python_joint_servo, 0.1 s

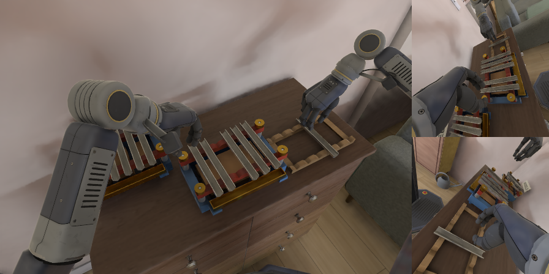R joints 76 55 -72 94 93 -97 -70, 395 -286 1006, -1 3 -100, 9 100 3, 28, tips 15 25 124, 24 68 126, 6 68 125, -10 40 66, -22 39 59. L joints 48 75 -63 103 94 -85 -20, 439 113 1144, 0 0 -100, -30 95 0, 26, tips 15 -26 124, 24 -67 125, 7 -67 126, -10 -40 66, -21 -39 59. Torso joints 667. Base. Camera 115 224 1588, 56 -28 -78, -53 -85 -7
right.servo_j([1.335, 0.966, -1.249, 1.636, 1.621, -1.694, -1.228])
right.gripper.move(0.028)
right.move_thumb(0.015, 0.025, 0.124)
right.move_index(0.024, 0.068, 0.126)
right.move_middle(0.006, 0.068, 0.125)
right.move_ring(-0.010, 0.040, 0.066)
right.move_little(-0.022, 0.039, 0.059)
left.servo_j([0.833, 1.313, -1.093, 1.796, 1.639, -1.480, -0.358])
left.gripper.move(0.026)
left.move_thumb(0.015, -0.026, 0.124)
left.move_index(0.024, -0.067, 0.125)
left.move_middle(0.007, -0.067, 0.126)
left.move_ring(-0.010, -0.040, 0.066)
left.move_little(-0.021, -0.039, 0.059)
torso.move(0.667)
base.move(0.000, 0.000, 0.000)

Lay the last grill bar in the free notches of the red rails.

right.servo_j([1.391, 0.920, -1.291, 1.543, 1.588, -1.684, -1.380])
right.move_thumb(0.015, 0.026, 0.124)
right.move_ring(-0.010, 0.040, 0.065)
right.move_little(-0.021, 0.040, 0.059)
left.servo_j([0.834, 1.310, -1.097, 1.796, 1.636, -1.478, -0.360])
left.move_thumb(0.015, -0.025, 0.124)
left.move_middle(0.007, -0.067, 0.125)
left.move_little(-0.021, -0.040, 0.059)
torso.move(0.668)
